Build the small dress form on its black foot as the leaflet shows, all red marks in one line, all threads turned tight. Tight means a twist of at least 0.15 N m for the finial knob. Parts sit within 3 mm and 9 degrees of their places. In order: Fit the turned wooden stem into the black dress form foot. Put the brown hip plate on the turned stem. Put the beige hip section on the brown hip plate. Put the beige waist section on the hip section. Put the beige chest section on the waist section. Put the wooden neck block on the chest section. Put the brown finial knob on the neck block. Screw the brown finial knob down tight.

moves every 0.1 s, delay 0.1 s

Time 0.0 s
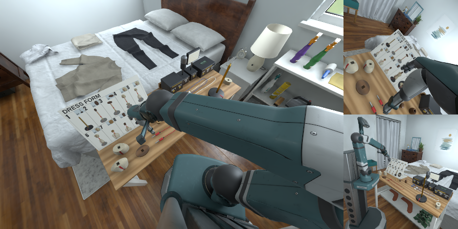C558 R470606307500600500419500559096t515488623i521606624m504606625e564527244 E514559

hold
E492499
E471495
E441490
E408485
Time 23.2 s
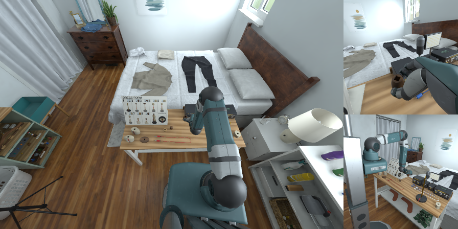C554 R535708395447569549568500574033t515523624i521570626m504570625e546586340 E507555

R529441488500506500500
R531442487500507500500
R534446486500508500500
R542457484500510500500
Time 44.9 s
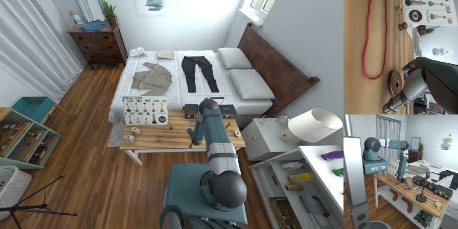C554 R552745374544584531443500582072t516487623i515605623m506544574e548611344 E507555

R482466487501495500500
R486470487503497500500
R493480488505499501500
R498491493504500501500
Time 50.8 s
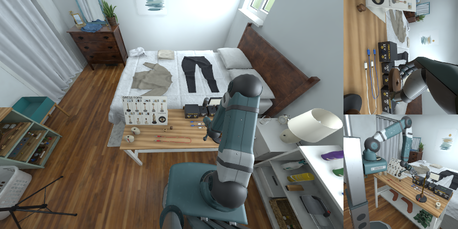C554 R581692370556578529460494592053t516512624i522582625m504578625e564565328 E507555

R540448489500510500500
R544456488500511500500
R549474490500512499500
R551491494500511499500
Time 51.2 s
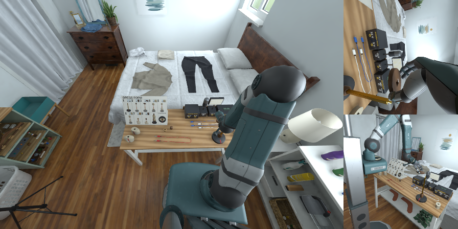C554 R598672366559578521474494596053t516512624i522582625m504578625e568546309 E507555

R540501498499508500500
R525503500500505500500
R511501499
R504500499
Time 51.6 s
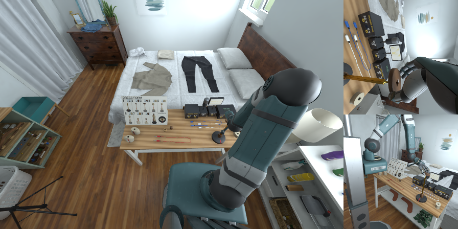C554 R612672364561578514485494599053t516512624i522582625m504578625e573546305 E507555

R501500499500500500500
R501501500
hold
R500500500
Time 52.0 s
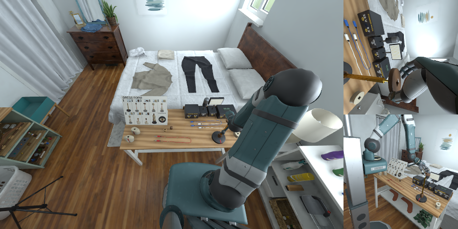C554 R612672364562578514485494599053t516512624i522582625m504578625e574546306 E507555

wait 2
R499507500499499500500
R499514500
R500516500499499499500
R500514500
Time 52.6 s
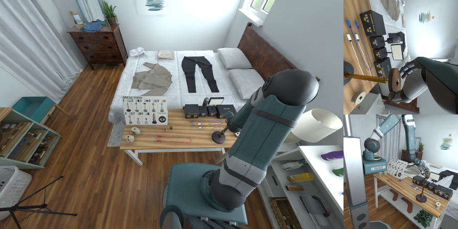C554 R612675364562578513484495599053t516512624i522582625m504578625e575548308 E507555

R500511500t499506500
R499509500
R500509500
R500511500
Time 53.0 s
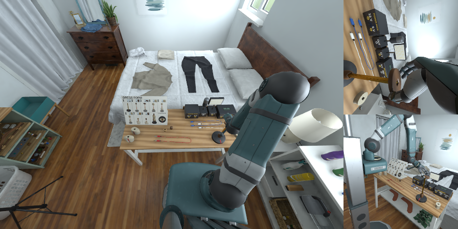C554 R612680364562577513484496599053t515512625i522582625m504578625e577552311 E507555

R500518500
R499528499t502505500
R500535500
R500540499
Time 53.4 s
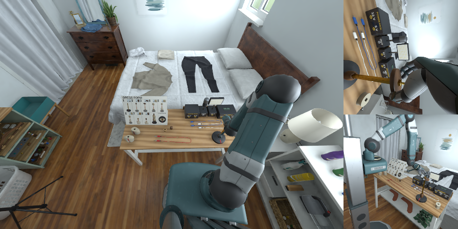C554 R612688364562577513484496599053t514513625i522582625m504579625e580559316 E507555

R499543499
R499544500
R499544500
R499543500
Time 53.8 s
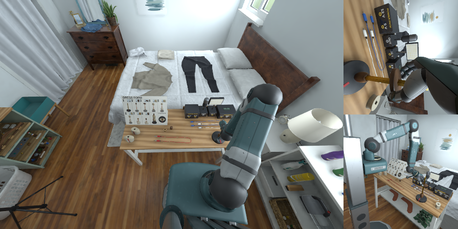C554 R612705364562577513484496599053t515513625i522582625m504579625e585575325 E507555

R499541499
R499537499
R499528499
R499519500
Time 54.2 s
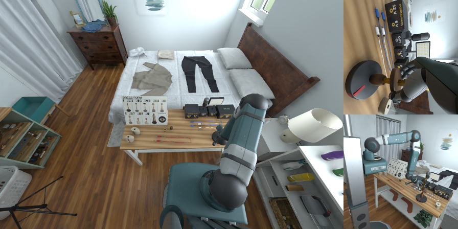C554 R612724364562577513484496599053t515513625i522583625m504579625e589595331 E507555

R499512500
R499508500
R499504499
R499502499
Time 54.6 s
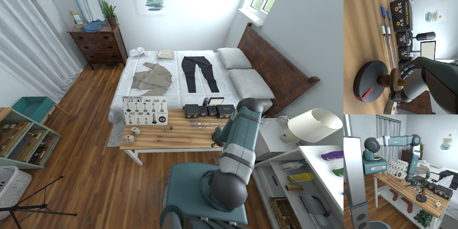C554 R612729364562577514484496599053t515513625i522583625m504579625e589599332 E507555

hold
hold
R500502500
R500503500
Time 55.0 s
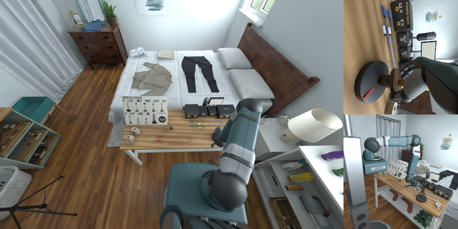C554 R612729364562577514484496599053t515513625i522583625m504579625e589599332 E507555

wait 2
Rt501504500i499495500
Rt500501500i500498500
Rt500499500i500501500m500501500
Rt500497500i500503500m500504500
Rt500495500i500505500m500506500
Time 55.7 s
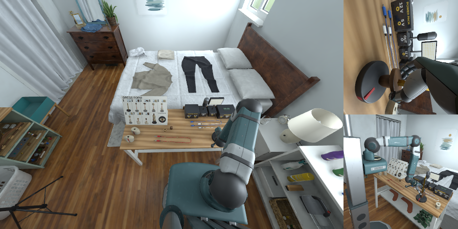C554 R612730364562577513484496599054t515512625i521583625m504579625e589600332 E507555

Rt500488500i500512500m500515500
R500500500t500490499i500508500m500512500
Ri500504500m500507500
Rt501498500
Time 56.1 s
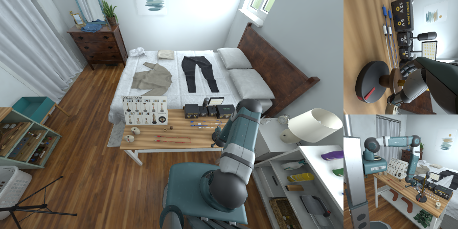C554 R612730364562577513484496599077t515502624i521594625m504593625e589600332 E507555

hold
R499499500
R494493499500499500500
R487485497500498500500
R477474495500496501500
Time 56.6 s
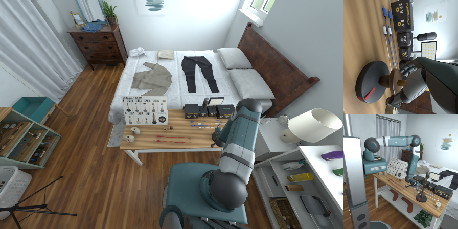C554 R610728364562577514483496598078t515500625i521594625m504593625e587597332 E507555

R468468495501495502500
R453475500504495506500
R442488507506497512500
R436499512507498516500
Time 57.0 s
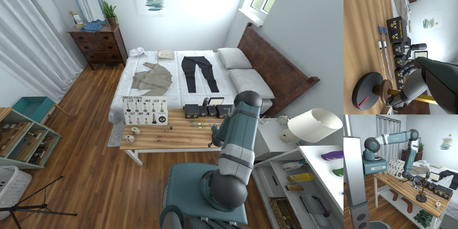C554 R594717363556580521477491597078t515500625i521594625m504593625e576587335 E507555

R434504514507499519500
R433506513506499521500
R433507512506500522500
R433507510505501524500
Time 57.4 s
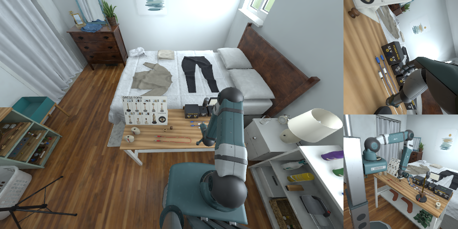C554 R569719369535589529479477595078t516500625i521594625m504593625e563589339 E507555

R433507508503502526500
R435507504501504528500
R437507501500506530500
R436507499498506530500
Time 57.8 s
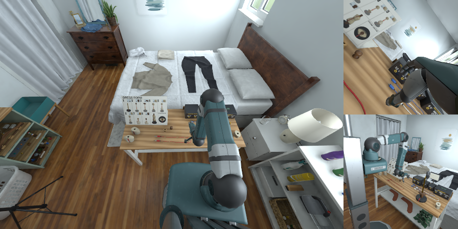C554 R541722372502594533494467594078t516500625i521594625m504593625e545594342 E507555

R434506498497503528500
R433506499498499522500
R432505502499495517500
R431505505499493512500
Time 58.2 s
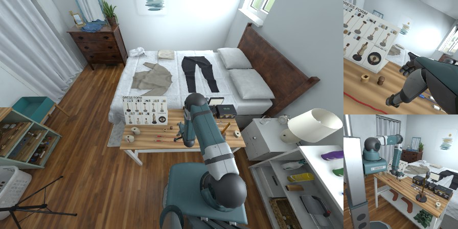C554 R512725372467589531510471595078t516500625i521594625m504593625e527600341 E507555

R431505507499492510500
R432506507498493511500
R433507507496496513500
R433509507494498515500
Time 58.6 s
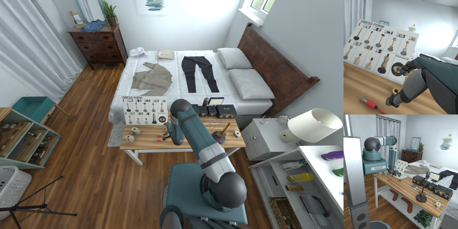C554 R479727376447581524505475597078t516500625i521594625m504593625e508606334 E507555

R433509508493499516500
R433510508492500516500
R435510508491501516500
R443509507491502515500
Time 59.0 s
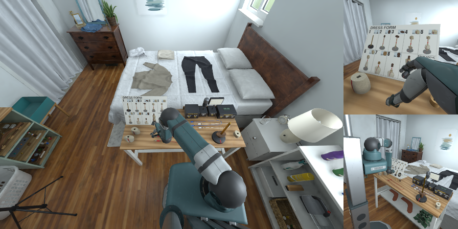C554 R453731379431571516508485599078t516501625i521594625m504593625e499613329 E507555

R454508506492502513500
R470505504494502509500
R485502503497501504500
R495501502
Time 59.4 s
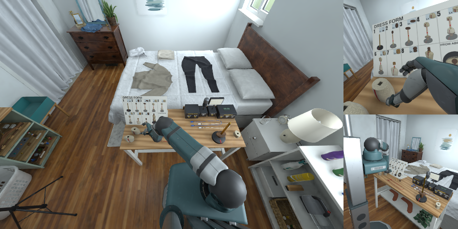C554 R433734381419558510512499599078t516501625i521594625m504593625e493623323 E507555

hold
hold
hold
hold
R491506502500499501500
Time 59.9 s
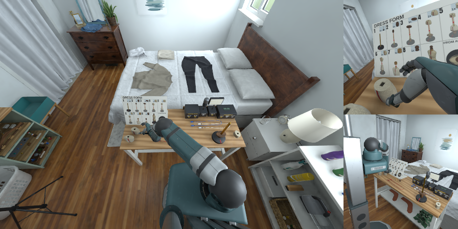C554 R431734381419558510512500599078t516501625i521594625m504593625e493624323 E507555

R481513503500498501500
R475518502500497500500
R474518502500497500500
R476517502500497500500
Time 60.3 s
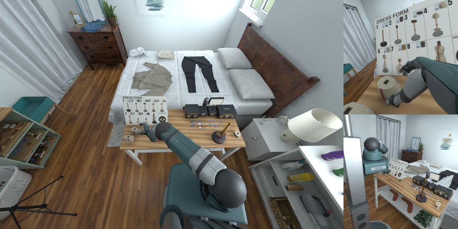C554 R423739382418557507509500600078t516501625i521594625m504593625e492635319 E507555

R481514502
R490508502500499500500
R497503501
hold
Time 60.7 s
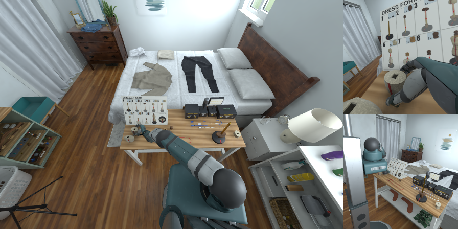C554 R416744383418557505506500600078t516501625i521594625m504593625e493644316 E507555

hold
Rt500504499i500493500m500494500
Rt500511499i500487500m500488500
Rt499511500i500487500m500488500
